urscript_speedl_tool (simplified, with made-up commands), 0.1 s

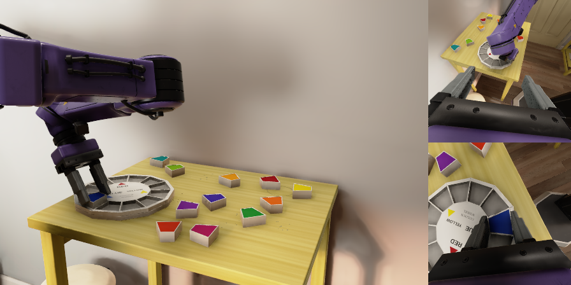R -266 341 796, 44 83 -34, -61 0 -79, 44. L -504 132 890, 82 56 -12, -21 10 -97, 94. Camera 382, 0 27 96, 100 0 0

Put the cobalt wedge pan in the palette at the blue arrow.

right: speedl(in_tool([0.000, 0.000, 0.000, 0.00, 0.00, 0.00]), a=5)
right: rq_move(146)
left: speedl(in_tool([0.000, 0.000, 0.000, 0.00, 0.00, 0.00]), a=5)
left: rq_move(0)
